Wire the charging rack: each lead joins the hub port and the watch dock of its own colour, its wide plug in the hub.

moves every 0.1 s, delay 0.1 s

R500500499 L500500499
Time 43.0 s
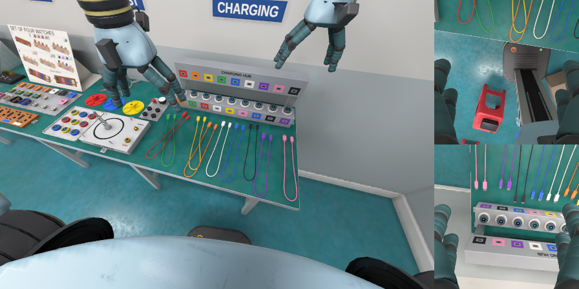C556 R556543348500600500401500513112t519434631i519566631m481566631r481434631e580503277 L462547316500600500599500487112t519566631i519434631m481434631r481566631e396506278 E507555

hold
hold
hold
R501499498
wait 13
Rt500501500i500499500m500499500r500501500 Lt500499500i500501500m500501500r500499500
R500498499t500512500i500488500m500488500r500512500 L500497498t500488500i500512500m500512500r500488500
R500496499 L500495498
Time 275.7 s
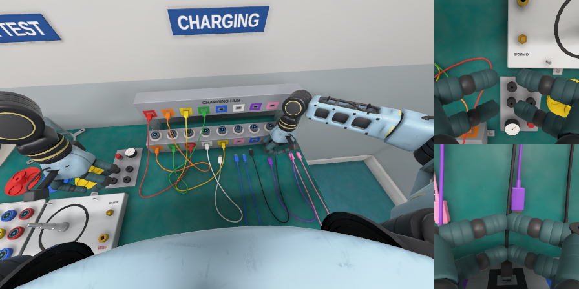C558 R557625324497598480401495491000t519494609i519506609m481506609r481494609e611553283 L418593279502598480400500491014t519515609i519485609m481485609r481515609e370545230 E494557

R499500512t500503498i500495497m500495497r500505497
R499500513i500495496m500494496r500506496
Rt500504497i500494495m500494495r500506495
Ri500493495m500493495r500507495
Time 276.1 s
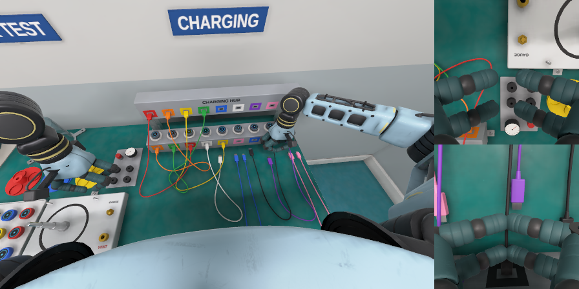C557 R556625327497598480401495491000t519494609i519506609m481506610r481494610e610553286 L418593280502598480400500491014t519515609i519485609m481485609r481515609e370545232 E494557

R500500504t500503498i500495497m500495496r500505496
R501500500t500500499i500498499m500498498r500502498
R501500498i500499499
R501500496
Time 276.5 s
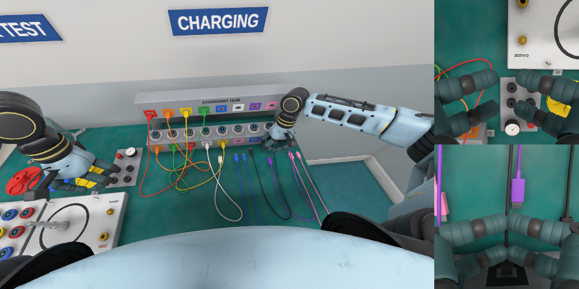C558 R557625326497598481401495491000t519494609i519506609m481506609r481494610e611553285 L418593280502598480400500491014t519515609i519485609m481485609r481515609e370545231 E494557

hold
hold
R500500499
R500500501m500499498
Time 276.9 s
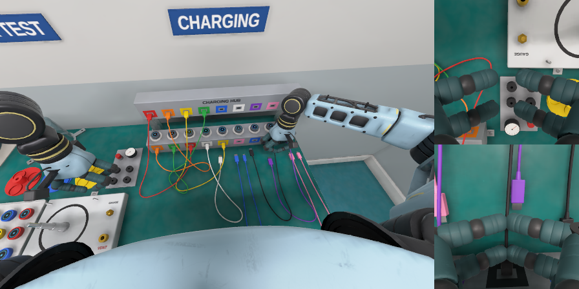C558 R557625325497598480401495491000t519493608i519506609m481506609r481494609e611553283 L418593279502598480400500491014t519515609i519485609m481485609r481515609e370545230 E494557

Rr500501498
hold
R500499501t500506495i500491492m500491492r500509492
Rt500508493i500487488m500487489r500512489
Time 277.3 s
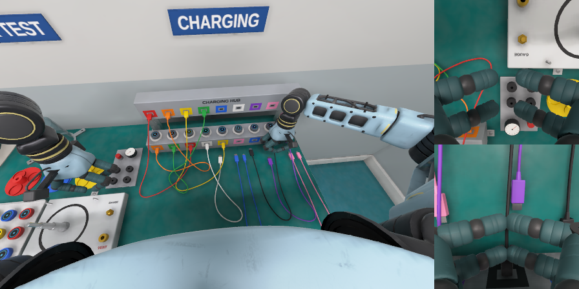C558 R557625325497598480401495491000t519495607i519505608m481506608r481494608e611553284 L418593280502598480400500491014t519515609i519485609m481485609r481515609e370545230 E494557

R500499501t500508494r500513489
Ri500489490
Rt500503497i500493494m500492492r500508492
Rt500495500i500503499m500502498r500499498
Rt500490502i500510501m500509500r500492500
Rt500491502i500510502m500510501r500490501
Rm500510502r500490502
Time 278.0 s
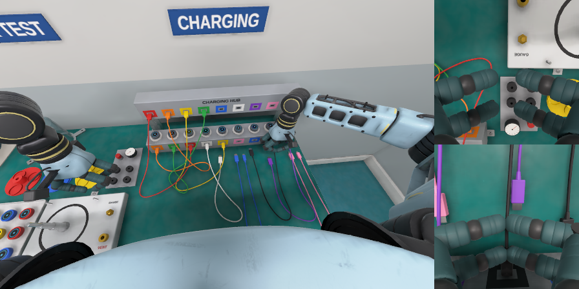C558 R557625326497598480401495491005t519488608i519510607m481510608r481491608e611553284 L418593280502598480400500491014t519515609i519485609m481485609r481515609e370545230 E494557

Rt500498501m500504501r500495501
Rr500499500
Rm500499500
Rr500501500
R500499498
hold
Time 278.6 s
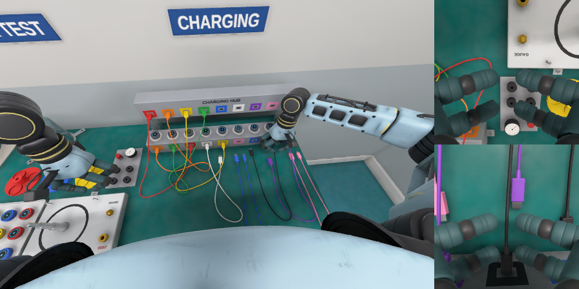C558 R557625326497598480401495491014t519485609i519515609m481515609r481485609e611553284 L418593279502598480400500491014t519515609i519485609m481485609r481515609e370545230 E494557

R500496496
R500489491
R496481483
R484480475499499499500
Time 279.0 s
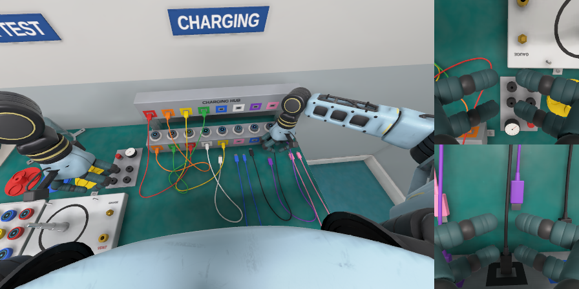C558 R556623324497598480401495491014t519485609i519515609m481515609r481485609e612552282 L418593279502598480400500491014t519515609i519485609m481485609r481515609e370545230 E494557

R470485470497498498500
R459495468496497496500e484500521
R455504471496497496500
R464512478497497497500
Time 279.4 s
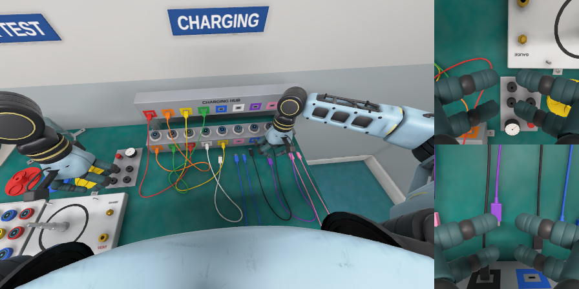C558 R546619314501597478401498488014t519485609i519515609m481515609r481485609e608552288 L418593280502598480400500491014t519515609i519485609m481485609r481515609e370545230 E494557

R477517485
R490514492
R497508496
hold
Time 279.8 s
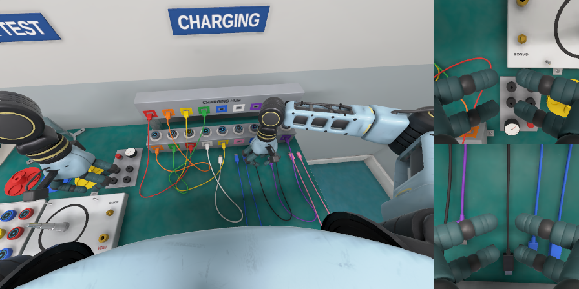C558 R538623309503597476401500486014t519485609i519515609m481515609r481485609e604554291 L418593279502598480400500491014t519515609i519485609m481485609r481515609e370545230 E494557

hold
hold
R500506505500496500500t500505500i500495500m500495500r500505500
R500512510500493500500t500504498i500494497m500495497r500505497
R500518515500491500500t500504500i500496500m500496500r500504500
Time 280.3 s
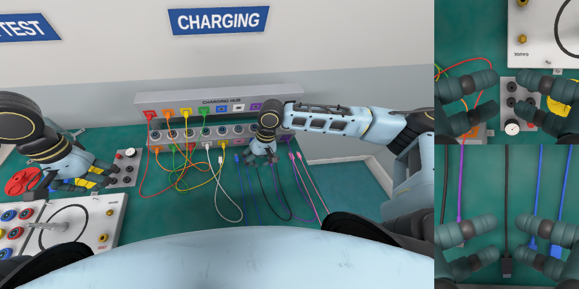C558 R538625310504597476401500484010t519487609i519513609m481513609r481487609e603555292 L418593279502598480400500491014t519515609i519485609m481485609r481515609e370545230 E494557

R500519515500491500500t500505496i500493495m500493495r500508495
R500518511500493500500t500500501i500500501m500501501r500500501
R500516507t500505497i500493496m500493496r500507496
R500512504t500499502i500502503m500502503r500497503
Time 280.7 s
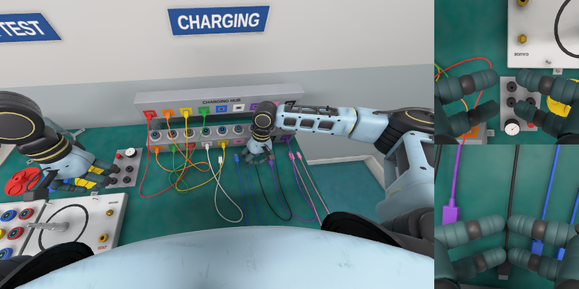C558 R538631315506597475403500474002t519491608i519508607m481509607r481492607e600558295 L418593279502598480400500491014t519515609i519485609m481485609r481515609e370545230 E494557

R500508503
R500504502501500500500
hold
hold
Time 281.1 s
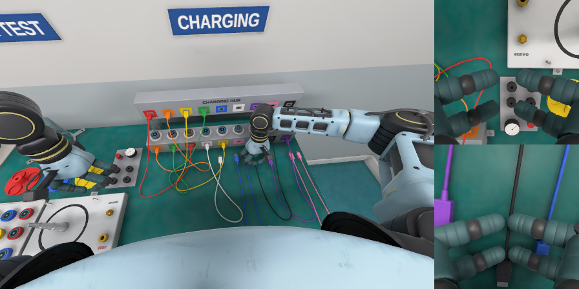C558 R538634316506597476403500474003t519490609i519509609m481510609r481490609e599559295 L418593279502598480400500491014t519515609i519485609m481485609r481515609e370545230 E494557

Rt500505500i500495500m500495500r500504500
hold
Rt500505500i500495500r500505500
Rt500501499i500497498m500498499r500503499
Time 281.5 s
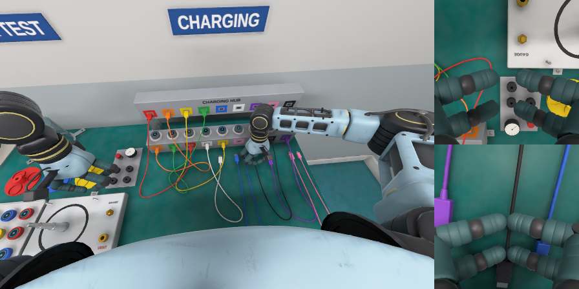C558 R538634316506597476403500474000t519494609i519507610m481507609r481492609e599559295 L418593279502598480400500491014t519515609i519485609m481485609r481515609e370545230 E494557

R500500499t500503498i500495496m500495497r500505497
hold
R500499499t500503498
hold
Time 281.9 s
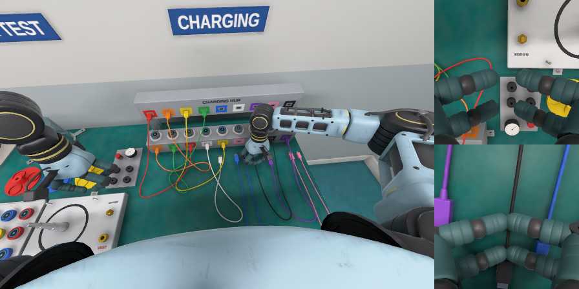C558 R538634316506597476403500474000t519494609i519506609m481506609r481493609e599559295 L418593279502598480400500491014t519515609i519485609m481485609r481515609e370545230 E494557

R501498499
R501498499t500503498i500495497r500504498
R501497499i500494496m500496497r500505497
R501492498t500504497m500495496r500505496
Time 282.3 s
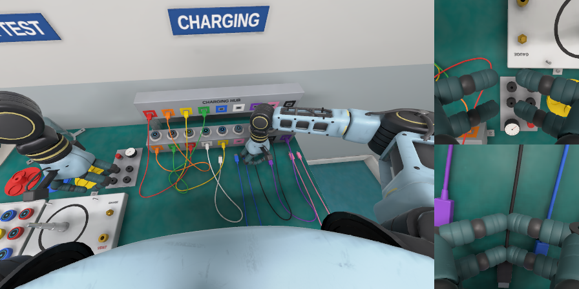C558 R538634316506597476403500474000t519494609i519506609m481505608r481494609e599558295 L418593279502598480400500491014t519515609i519485609m481485609r481515609e370545230 E494557

R501486497i500493495r500506496
R501479494m500494495r500506495
R501474492t500505497i500492494m500493495r500507495e505488498
R501475492t500505496m500493494r500508494
